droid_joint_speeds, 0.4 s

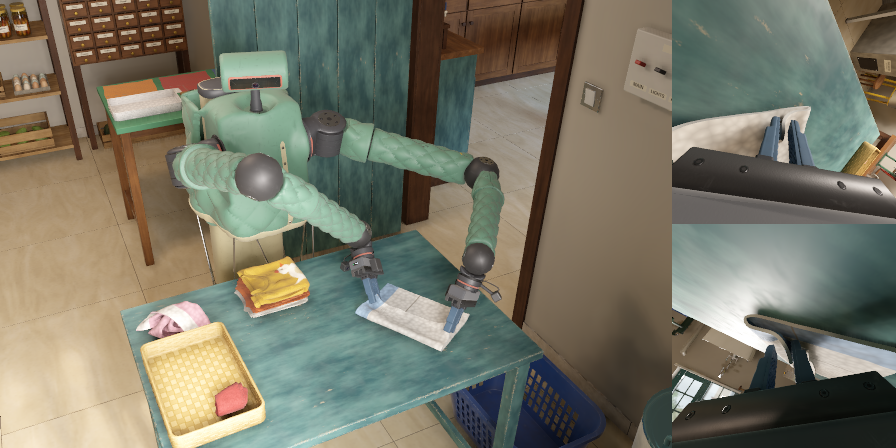R joints 114 0 -128 123 -128 84 -81, 633 106 32, 77 -15 -62, -29 79 -55, 21. L joints 73 52 -76 98 95 -62 -120, 846 219 35, 18 -51 -84, 29 -79 54, 13. Torso joints 563. Base. Camera 1937 -736 1282, -74 40 -54, 48 87 -1

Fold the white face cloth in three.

[0.00, 0.00, 0.01, 0.00, 0.01, 0.01, 0.00, 0.77, 0.01, 0.01, 0.00, 0.01, -0.02, 0.00, 0.01, 0.77, 0.000, 0.000, 0.000, 0.000]
